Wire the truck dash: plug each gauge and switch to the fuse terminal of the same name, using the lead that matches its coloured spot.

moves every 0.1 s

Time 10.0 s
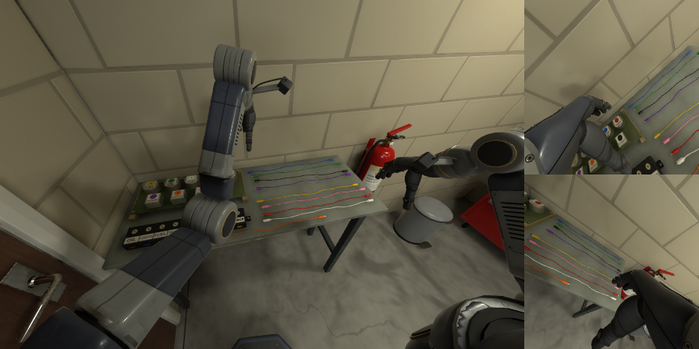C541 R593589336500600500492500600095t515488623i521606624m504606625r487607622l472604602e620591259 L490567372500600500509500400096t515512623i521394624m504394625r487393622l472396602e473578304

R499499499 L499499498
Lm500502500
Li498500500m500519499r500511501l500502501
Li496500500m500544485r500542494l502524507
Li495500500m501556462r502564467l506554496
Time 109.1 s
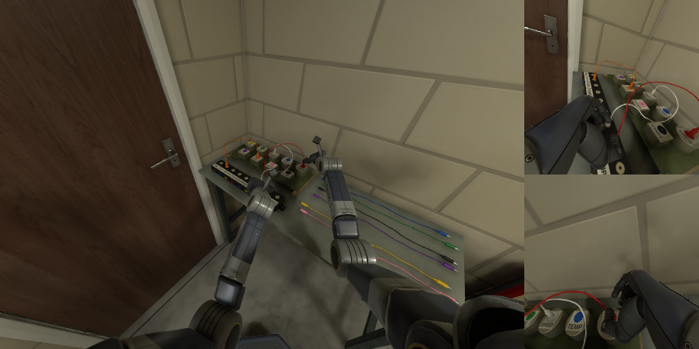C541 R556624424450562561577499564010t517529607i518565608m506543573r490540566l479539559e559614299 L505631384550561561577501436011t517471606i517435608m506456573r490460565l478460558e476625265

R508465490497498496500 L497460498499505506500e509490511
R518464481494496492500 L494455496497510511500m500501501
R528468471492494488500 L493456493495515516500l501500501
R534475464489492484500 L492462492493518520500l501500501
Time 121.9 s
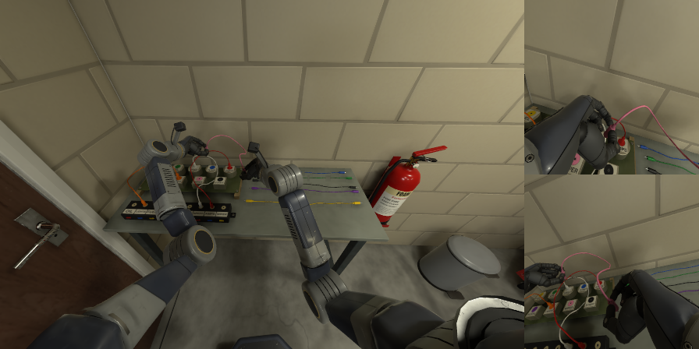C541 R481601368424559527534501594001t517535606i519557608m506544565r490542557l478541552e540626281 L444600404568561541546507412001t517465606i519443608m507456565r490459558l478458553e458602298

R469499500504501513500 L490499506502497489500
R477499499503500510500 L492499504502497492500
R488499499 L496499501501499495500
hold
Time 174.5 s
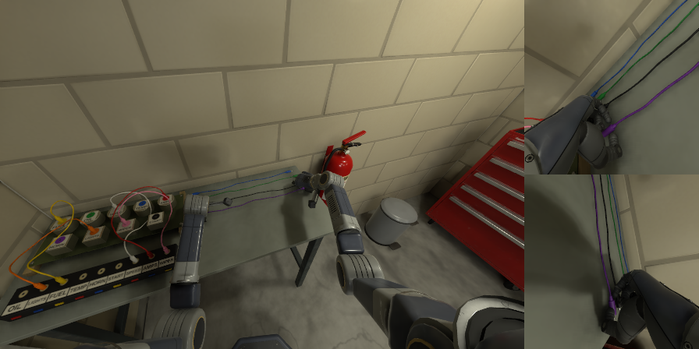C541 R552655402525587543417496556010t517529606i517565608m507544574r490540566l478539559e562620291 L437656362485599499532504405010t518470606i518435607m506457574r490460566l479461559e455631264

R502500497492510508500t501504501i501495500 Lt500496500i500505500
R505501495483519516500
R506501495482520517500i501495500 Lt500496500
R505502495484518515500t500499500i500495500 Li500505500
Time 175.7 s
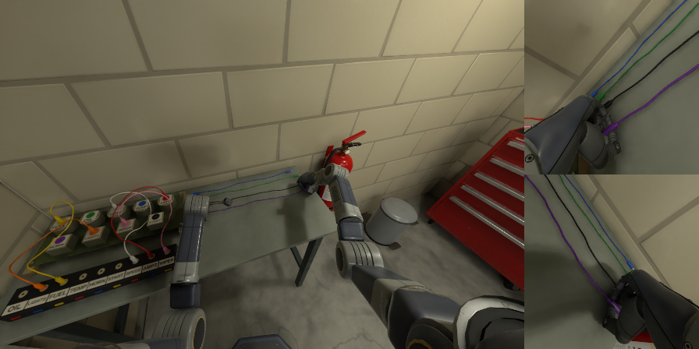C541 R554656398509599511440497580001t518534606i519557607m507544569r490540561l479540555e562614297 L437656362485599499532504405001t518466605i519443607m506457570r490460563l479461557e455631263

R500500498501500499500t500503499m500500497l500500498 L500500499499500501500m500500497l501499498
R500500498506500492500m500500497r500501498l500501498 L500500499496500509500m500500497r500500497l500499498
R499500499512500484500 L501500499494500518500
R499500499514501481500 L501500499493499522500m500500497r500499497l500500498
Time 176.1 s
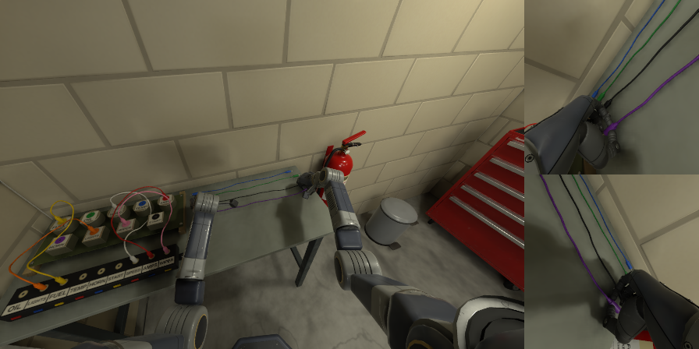C541 R554656399524594522440496580000t517534606i519557607m507544565r490541559l479541553e561618293 L437656362468595493531504405001t517465605i519443607m506457567r490460560l479459554e456630265

R499500498514501480500m500501499r500501499l500501499 L500500499492499523500
R499500499515501480500 L500500500492499524500
R499501499515500480500 L500501500493499524500m500499499r500499499l500499499
R499501499515500480500 L500501499493499523500
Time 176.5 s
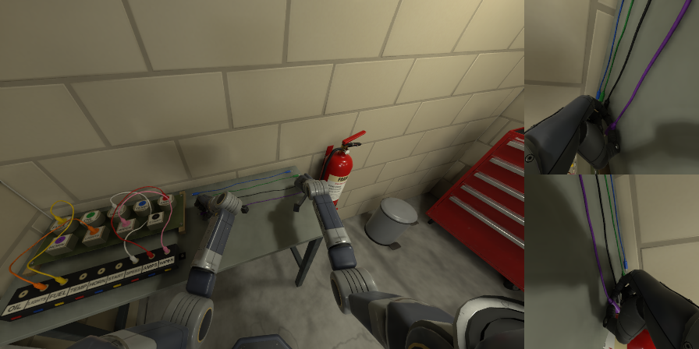C541 R555655399547579539440496580001t517534606i519557607m507545565r490542558l478541552e558625284 L436655362441579483532504405001t517465605i519443607m506456565r490459558l479459553e458628270

R499500499514501482500 L500500499493499521500
R497493498508500488500 L501493500496500513500
R496483497 L502485501499500505500
R494470496501500500500 L503473501
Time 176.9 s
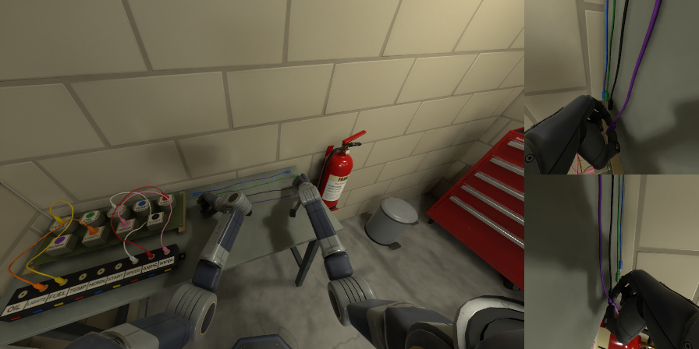C542 R554650398560565547440497580001t517534606i519557607m507545565r490542558l478541552e556628279 L437650362427564478532504405001t517465606i519442607m506456564r490458558l478458552e460626273

R491460495 L503463501501500499500
R484449494500501504500 L499452502503499496500
R479443493499502508500 L492445503505498493500
R476440493498503511500 L486440504507497490500e505487517
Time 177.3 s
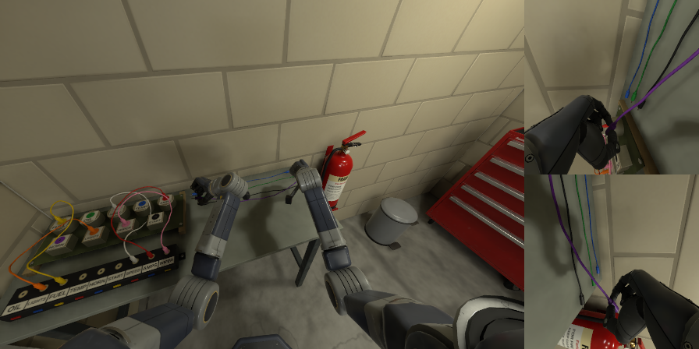C541 R546628396555570546442492581001t517534606i519557607m507545565r490542558l478541552e554625284 L435629363432571481534507406001t517465606i519443607m506456564r490458558l478458552e461623277

R474440492497504512500 L483439504509497489500
R469443490496504514500 L481441505511496487500
R464450488496505516500 L478447506512495485500
R454465485496506520500 L476463508514495482500
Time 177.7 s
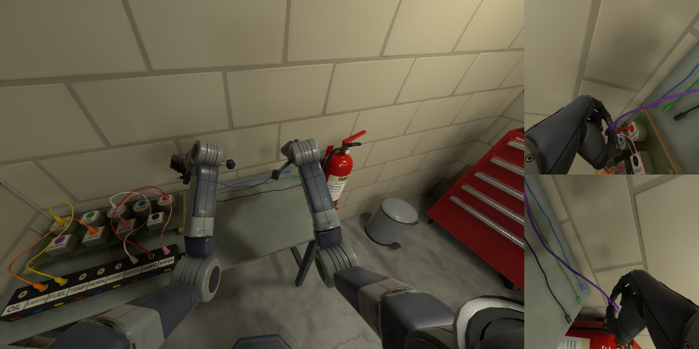C541 R534607392542582539449485585001t517534606i519557607m507545565r490542558l478541552e548616296 L428607366448584489541514410001t517465606i519443607m506456564r490458558l478458552e462614287

R446481482495506523500 L474480509517494480500
R445490481495507523500 L475489510517494480500
R447492481495507521500 L477492509516495481500
R454493484496505519500 L481494507514495483500
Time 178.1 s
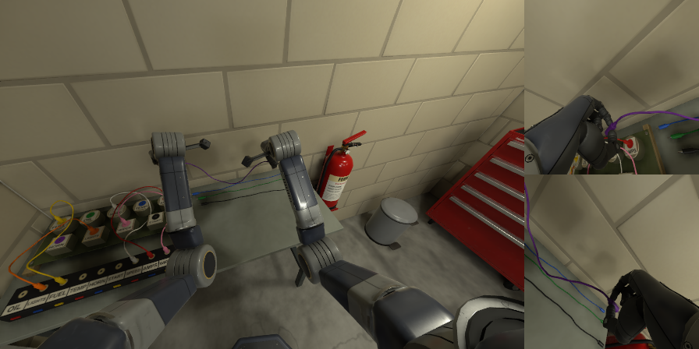C541 R506601383512595529466477591001t517534606i519557607m507545565r490542558l478541552e538613297 L418601372479597511555521419001t517465606i519443607m506456564r490458558l478458552e459610291

R462495487497504517500 L484495506512496486500
R471496489497504513500 L488495505509497489500
R478496491498503510500 L491496504507497492500t501497499i500504499
R489498495 L495498501504498496500
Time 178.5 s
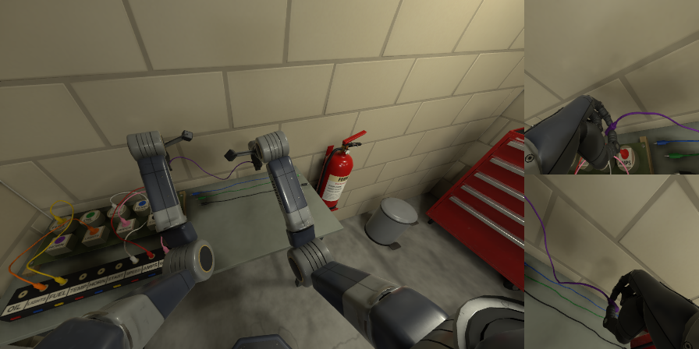C541 R494599379496597525476475594001t517534606i519557607m507545565r490542558l478541552e531612296 L413599375493597522562522425001t517465606i518443607m506456564r490458558l478458552e458609293

R497499498500500502500
hold
R501500499500500500500
hold
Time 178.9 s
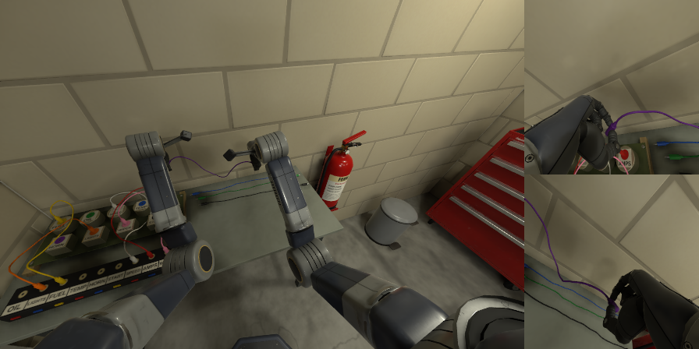C541 R493599379495597525476475594001t517534606i519557607m507545565r490542558l478541552e531612295 L413599375493597523562522425001t518466606i518443608m506456564r490458558l478458552e457609293

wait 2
L501499499
hold
R502499499 L502499500
L502499499500500499500
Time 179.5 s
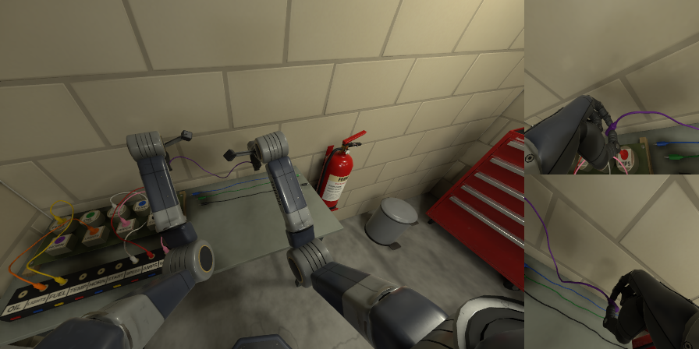C541 R494599379495597525476475594001t517534606i519557607m507545565r490542558l478541552e531612296 L413600375493597523562522425001t518466606i518443608m506456564r490458558l478458552e458609293

L502499499
hold
hold
hold
B496505503
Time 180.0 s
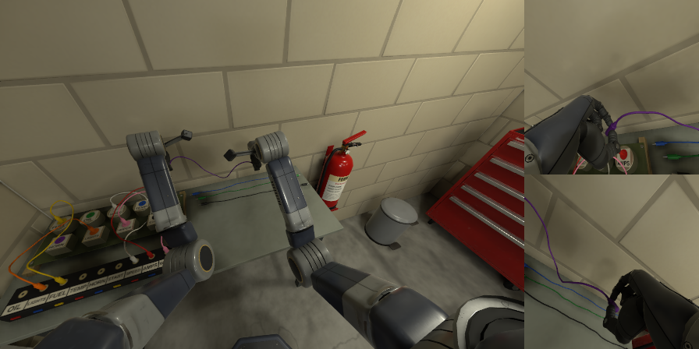C542 R494600379495597525476475594001t517534606i519557607m507545565r490542558l478541552e531612295 L414599375494597523562521425001t518466606i518443608m506456564r490458558l478458552e458609293

B488515507
B479526512
R495497494 B472534516
B466540520
